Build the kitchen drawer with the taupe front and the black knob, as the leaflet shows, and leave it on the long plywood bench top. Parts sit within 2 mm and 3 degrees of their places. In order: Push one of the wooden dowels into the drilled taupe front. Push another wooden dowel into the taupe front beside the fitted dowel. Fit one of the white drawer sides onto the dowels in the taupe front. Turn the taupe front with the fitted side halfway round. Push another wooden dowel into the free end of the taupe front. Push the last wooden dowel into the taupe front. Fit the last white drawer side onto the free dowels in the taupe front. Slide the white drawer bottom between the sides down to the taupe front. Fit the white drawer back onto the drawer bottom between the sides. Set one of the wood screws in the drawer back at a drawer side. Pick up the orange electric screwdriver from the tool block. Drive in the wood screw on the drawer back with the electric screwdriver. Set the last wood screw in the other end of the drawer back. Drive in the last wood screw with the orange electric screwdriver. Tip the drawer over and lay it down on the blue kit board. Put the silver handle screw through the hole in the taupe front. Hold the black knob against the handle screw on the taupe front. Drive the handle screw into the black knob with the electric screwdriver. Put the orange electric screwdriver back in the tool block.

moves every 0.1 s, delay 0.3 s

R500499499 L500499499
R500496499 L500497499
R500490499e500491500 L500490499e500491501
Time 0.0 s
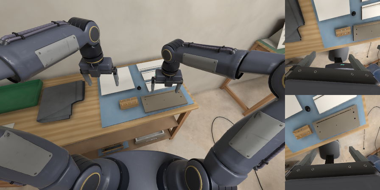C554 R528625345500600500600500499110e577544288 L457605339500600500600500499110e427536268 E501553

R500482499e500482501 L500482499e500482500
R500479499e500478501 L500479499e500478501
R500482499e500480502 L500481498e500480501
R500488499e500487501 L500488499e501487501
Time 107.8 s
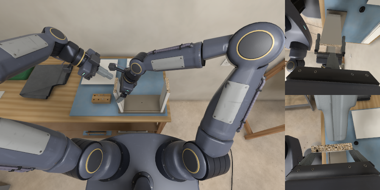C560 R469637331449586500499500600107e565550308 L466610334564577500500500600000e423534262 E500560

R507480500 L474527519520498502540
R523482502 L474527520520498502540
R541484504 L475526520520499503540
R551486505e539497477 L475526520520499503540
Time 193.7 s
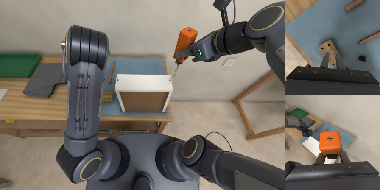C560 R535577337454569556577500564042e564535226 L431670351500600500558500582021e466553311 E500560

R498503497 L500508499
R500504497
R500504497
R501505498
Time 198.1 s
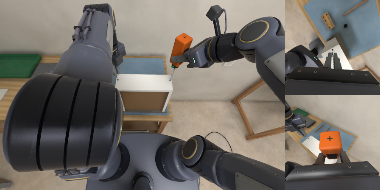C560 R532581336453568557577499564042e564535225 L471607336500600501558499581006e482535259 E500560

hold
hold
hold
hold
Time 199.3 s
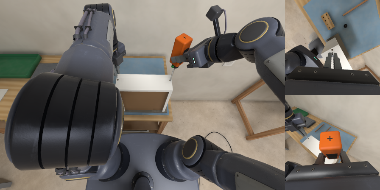C560 R532582336453568556577500564042e564535225 L471607336500600501558499581006e482535260 E500560

R499513500 L499504500501500501500
hold
L500502500
R499513499 L500503501
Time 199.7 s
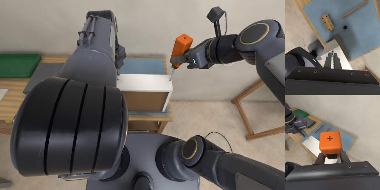C560 R533582336453567557577499564042e564535225 L471610336498600504558498581006e483536259 E500560

L500504501
R499513499 L500504501e504502501
R499513500 L500504500
R499513500 L499505500
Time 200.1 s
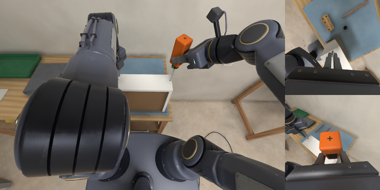C560 R533582336452567557576499564042e565535225 L471611336497600504558498581006e484536259 E500560

L499507501
R499513499 L500507501
L500505500
R499513499
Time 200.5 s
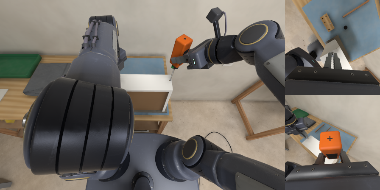C560 R533582336452567557576499565042e565535225 L471613336497600504558498581006e485536259 E500560

hold
hold
hold
hold
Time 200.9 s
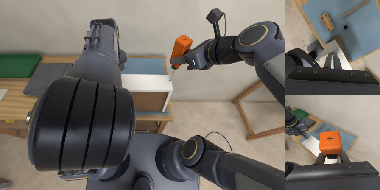C560 R533583336452567557576499565042e565535225 L471615336497600504558498581006e485537260 E500560

hold
hold
hold
hold
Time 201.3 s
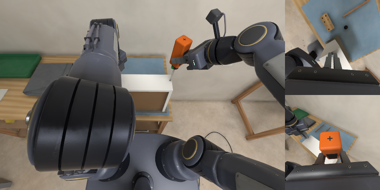C560 R533583336452567557576499565042e565535225 L471615336497600504558498581006e485537259 E500560

hold
R499512499
R499513499
hold
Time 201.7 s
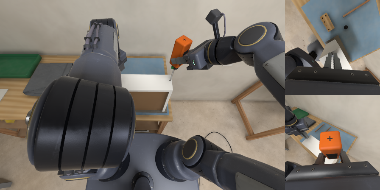C560 R533583336452567557576499565042e565535225 L471615336497600504558498581006e485537259 E500560

R499513499
hold
R499513500
hold
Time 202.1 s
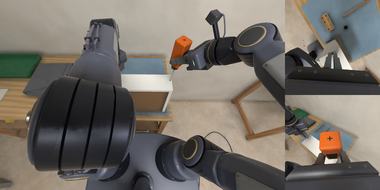C560 R533583336452567557576499565042e565535225 L471615336497600504558498581006e485537260 E500560

hold
hold
hold
hold
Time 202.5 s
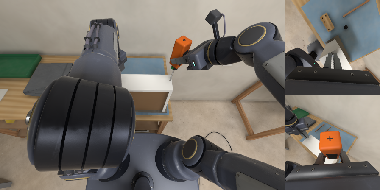C560 R533583336452567557576499565042e565535226 L471615336497600504558498581006e485537260 E500560

hold
L499500501500500500512
hold
hold
hold
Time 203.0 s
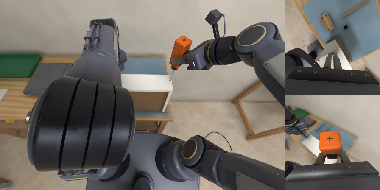C560 R533583336452567556576499565042e565535226 L471615336497600504558498581006e485537260 E500560

R499509500 L500500500
R499501501
R499493502e494497503 L500494500
R498485502 L499483500
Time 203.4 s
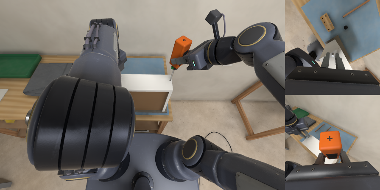C560 R533583336452567557576499565042e565535226 L471615336497600504558498581018e485536260 E500560

R487482501500498500500 L498477501500501498500
R468488501501493500500 L498478504501503496500
R454493501500490500500 L495485512501505493500
R450494501500489500500 L492494519500508489500
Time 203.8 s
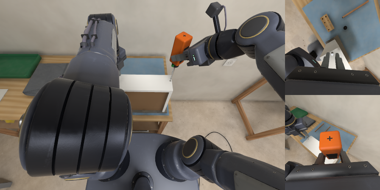C560 R532580337453569555577501564042e563534226 L471610336498600504558498581018e484536258 E500560

R449494501501488500500 L489499524500511486500
R450495501500488500500 L489501525501512486500
R449495501500488500500 L490501525502512486500
R451494500500488501500 L491500525502511485500e478504533
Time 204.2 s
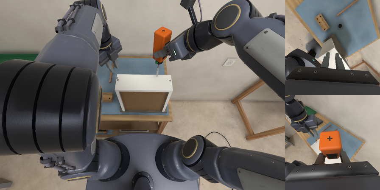C560 R513577338446570548567500574042e569533234 L468605343511599504565490575018e476533262 E500560

R451493500501488502500 L490499524501511485500
R450493500501488501500 L490500524501512485500
R453496500501489500500 L489500523501512485500
R460499499500491500500 L489499523501511485500
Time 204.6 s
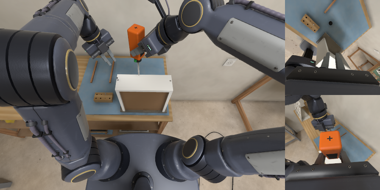C560 R492575338439570537553501585042e581534256 L464605354532595503573473563018e464533276 E500560

R474502499500494501500 L489499522501511486500
R489506499 L490499522501511486500
R499507498 L493499517501508489500
L496500507501504494500
